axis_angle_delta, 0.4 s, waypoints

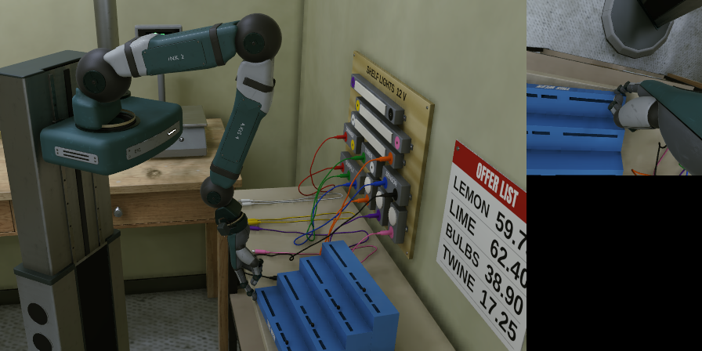R 422 84 74, 89 10 -45, -46 8 -88, 0, tips 33 78 94, 33 118 117, 5 41 64. Base. Camera 879 -1002 854, -37 83 -41, 91 41 2

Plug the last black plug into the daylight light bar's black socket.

position: 0.7 1.0 0.0; rotation: 0.57 -0.80 -0.19 2.6; thumb: 0.0 0.0 0.1; index: -1.4 -1.6 0.6; middle: 0.0 0.0 0.0
base: 0.0 0.0 0.0
